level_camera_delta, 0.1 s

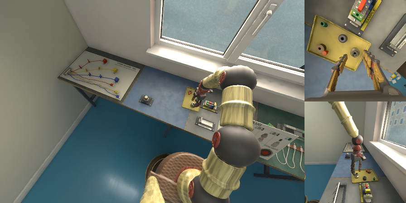R 375 975 500, 0 100 -1, 18 -1 -98, 56. Camera 1050, 0 89 46, 100 0 0

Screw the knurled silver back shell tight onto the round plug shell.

R501517501501500500500
